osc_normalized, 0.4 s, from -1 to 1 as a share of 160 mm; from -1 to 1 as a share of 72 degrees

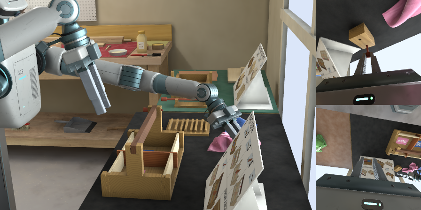R 560 -497 1206, 31 0 -95, 1 100 1, 34. L 955 -57 909, 58 -49 -64, 64 77 0, 16. Base. Camera 865 -1544 1559, -14 94 -31, 99 14 -3

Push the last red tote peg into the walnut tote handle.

[0.000, 0.000, 0.000, 0.000, 0.000, 0.000, 0.46, -0.004, -0.001, 0.128, 0.002, -0.004, -0.003, 0.99, 0.000, 0.000, 0.000]
